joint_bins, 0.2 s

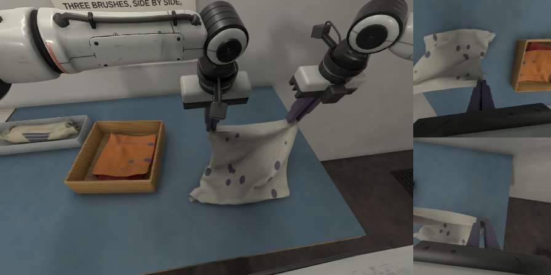R joints 96 68 -90 114 84 -83 49, 470 -316 165, 25 1 -97, -3 -100 -2, 10. L joints 100 -2 -95 82 86 -84 -98, 479 -84 165, 26 -1 -97, 3 100 0, 2. Torso joints 374. Base. Head -10 50. Camera 146 -13 519, 63 -11 -77, -18 -98 0

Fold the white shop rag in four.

124 131 127 121 121 136 119 15 125 118 126 110 123 132 121 7 128 128 128 128 128 128
